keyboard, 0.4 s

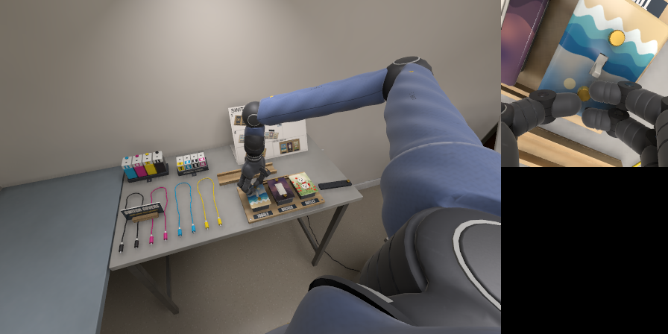R 11 717 625, -1 100 0, -75 0 -67, 3, tips 0 -15 159, 15 14 160, -15 8 160. Base. Head -32 43. Camera 1638, 0 69 73, 100 0 0

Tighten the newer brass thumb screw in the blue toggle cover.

> d2 w2 e18 x3 index 0 -2 0 middle 0 -1 0
